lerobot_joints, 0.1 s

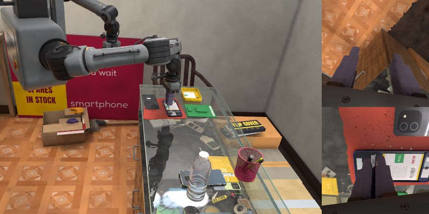R joints 107 37 -116 89 -75 14 154, 542 -255 1023, 0 0 -100, 22 98 0, 9. L joints 122 42 -126 109 -69 18 63, 474 253 1061, 0 -1 -100, 100 0 0, 50. Torso joints 459. Base. Camera -258 -1244 1723, 52 69 -50, 82 -56 9
{"right_j1.pos": 107.1, "right_j2.pos": 36.7, "right_j3.pos": -116.0, "right_j4.pos": 89.4, "right_j5.pos": -74.6, "right_j6.pos": 13.8, "right_j7.pos": 154.1, "right_grip.pos": 10, "left_j1.pos": 122.1, "left_j2.pos": 41.5, "left_j3.pos": -126.5, "left_j4.pos": 108.9, "left_j5.pos": -68.9, "left_j6.pos": 18.0, "left_j7.pos": 63.2, "left_grip.pos": 53, "t1.pos": 459.4, "forward.pos": 0.0, "left.pos": 0.0, "turn_left.pos": 0.0}

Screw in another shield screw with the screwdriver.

{"right_j1.pos": 109.1, "right_j2.pos": 36.1, "right_j3.pos": -119.1, "right_j4.pos": 89.9, "right_j5.pos": -72.5, "right_j6.pos": 15.3, "right_j7.pos": 127.9, "right_grip.pos": 0, "left_j1.pos": 122.1, "left_j2.pos": 41.5, "left_j3.pos": -126.5, "left_j4.pos": 108.9, "left_j5.pos": -68.9, "left_j6.pos": 17.9, "left_j7.pos": 63.2, "left_grip.pos": 53, "t1.pos": 459.8, "forward.pos": 0.0, "left.pos": 0.0, "turn_left.pos": 0.0}
